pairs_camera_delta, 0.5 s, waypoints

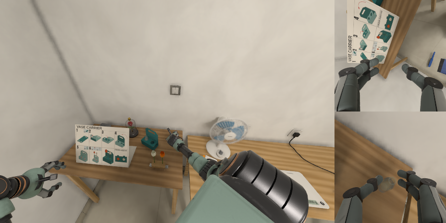R 41 212 985, -2 7 100, 86 -50 5, 31, tips 0 -25 145, 12 24 146, -12 24 147. L -472 280 485, -8 33 94, 19 93 -31, 50, tips 0 34 145, 12 -33 146, -12 -33 146. Base. Head -43 35. Camera 829, 0 -82 -58

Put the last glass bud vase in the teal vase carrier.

R: position x=+0 y=+0 z=+0 grip=-16 thumb thumb_x=+0 thumb_y=+8 thumb_z=+0 index index_x=+0 index_y=-8 index_z=+0 middle middle_x=+0 middle_y=-10 middle_z=+0 | L: position x=+0 y=+0 z=+0 grip=-1 thumb thumb_x=+0 thumb_y=+0 thumb_z=+0 index index_x=+0 index_y=+0 index_z=+0 middle middle_x=+0 middle_y=+0 middle_z=+0 | base forward=+0 left=+0 turn_left=+0.0
